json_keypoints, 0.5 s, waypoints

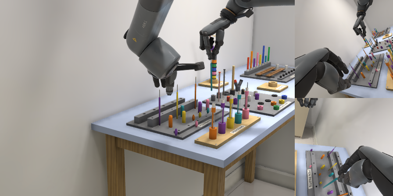R 509 -288 233, 2 3 -100, 78 62 3, 0, tips 16 40 124, 24 52 125, 6 44 72, -13 40 64. L 487 87 207, 17 -48 -86, -50 71 -50, 14, tips 17 -32 124, 25 -62 124, 6 -62 125, -14 -63 121. Camera -12 1062 491, 48 -83 -28, -87 -50 -1
{"right": {"points": [507.0, -290.6, 352.5, 501.3, -293.8, 232.3, 516.9, -281.4, 232.9], "thumb": [16.3, 39.5, 124.1], "index": [23.9, 51.7, 125.2], "middle": [5.6, 43.9, 71.6], "ring": [-13.2, 40.2, 63.5]}, "left": {"points": [466.4, 144.9, 310.1, 478.0, 98.9, 198.6, 495.1, 74.8, 215.4], "thumb": [16.6, -31.7, 124.1], "index": [24.9, -62.1, 124.4], "middle": [5.6, -62.4, 124.9], "ring": [-14.0, -62.6, 121.2]}}

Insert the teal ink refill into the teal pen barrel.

{"right": {"points": [395.4, -276.8, 380.2, 390.5, -276.7, 259.9, 402.8, -261.0, 261.0], "thumb": [17.4, 43.4, 123.1], "index": [23.9, 47.2, 124.4], "middle": [5.6, 43.9, 71.5], "ring": [-13.1, 40.2, 64.3]}, "left": {"points": [466.6, 145.0, 309.9, 478.3, 99.0, 198.4, 495.2, 75.1, 215.2], "thumb": [16.9, -31.2, 123.5], "index": [24.5, -61.8, 125.3], "middle": [5.6, -62.8, 124.5], "ring": [-14.4, -62.5, 121.2]}}
